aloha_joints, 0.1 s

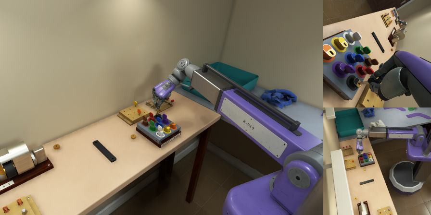R joints -6 93 156 41 -88 -115, 687 196 122, 32 14 -94, -42 91 0, 0, tips 15 39 122, 24 55 121, 7 53 123, -8 28 64, -17 31 56. Torso joints 644. Base. Camera -134 577 684, 76 -37 -54, -39 -92 8
[-0.111, 1.628, 0.156, 0.720, -1.538, -2.001, 0.00, 0.015, 0.039, 0.122, 0.024, 0.055, 0.121, 0.007, 0.053, 0.123, -0.008, 0.028, 0.064, -0.017, 0.031, 0.056, 0.644, 0.000, 0.000, 0.000]

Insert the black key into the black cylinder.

[-0.106, 1.621, 0.162, 0.732, -1.564, -2.066, 0.00, 0.017, 0.055, 0.116, 0.022, 0.049, 0.119, 0.006, 0.045, 0.119, -0.008, 0.028, 0.063, -0.017, 0.031, 0.058, 0.644, 0.000, 0.000, 0.000]
